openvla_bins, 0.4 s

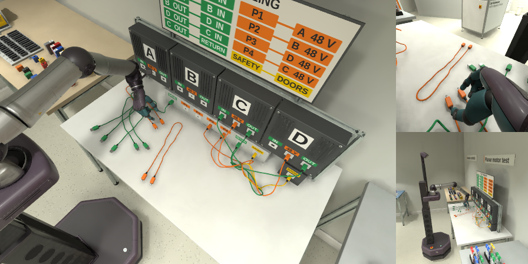R -213 -88 1141, 54 57 62, -20 80 -56, 26, tips 15 18 125, 15 75 125, 6 43 74, -10 41 66, -21 39 60. Base. Camera 1760, 3 -56 -83

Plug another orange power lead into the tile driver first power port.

130 131 130 128 128 129 70 128 128 128 128 128 128 128 128 128 128 128 128 128 128 128 128 128 128
